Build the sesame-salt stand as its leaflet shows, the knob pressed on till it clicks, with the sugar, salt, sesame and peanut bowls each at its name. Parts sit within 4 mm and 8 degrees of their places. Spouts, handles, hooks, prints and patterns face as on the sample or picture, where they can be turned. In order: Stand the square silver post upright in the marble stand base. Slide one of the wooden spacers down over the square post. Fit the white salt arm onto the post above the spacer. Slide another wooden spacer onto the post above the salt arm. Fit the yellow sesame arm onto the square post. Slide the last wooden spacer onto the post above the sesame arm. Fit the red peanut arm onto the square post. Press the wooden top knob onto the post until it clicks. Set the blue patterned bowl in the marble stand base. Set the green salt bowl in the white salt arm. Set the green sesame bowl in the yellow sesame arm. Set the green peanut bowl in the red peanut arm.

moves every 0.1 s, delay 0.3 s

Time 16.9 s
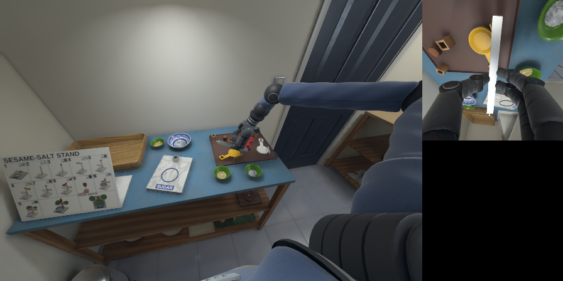C540 R527639409453588503507507401010t500484675i515516677m485516677e654539344 E478540

R439487493500503525500
R438489493500503525500
R438492493500503525500e486520517
R438494493499503525500e478524523
R437495493499502525500e471529528
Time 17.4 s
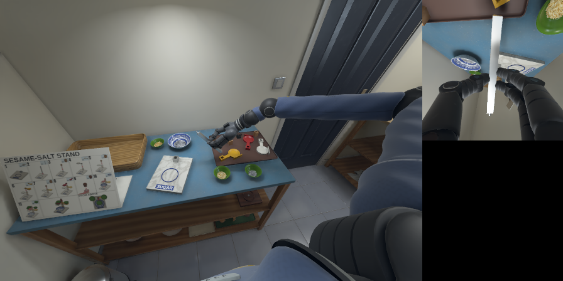C540 R494630406421561507498508400010t500484675i515516677m485516677e654546345 E478540

R439497493500502525500e466535530
R444498493500502523500e463538529
R451500493499502520500e463541525
R461503494499501517500e467537520
R471509495500501513500e472533515
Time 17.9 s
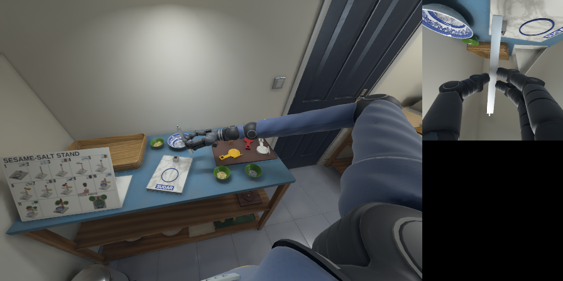C540 R460626402403523509492504400010t500484675i515516677m485516677e640558360 E478540

R483512497500501507500
R493512498500501503500
R498507498
R499504498
R499501499
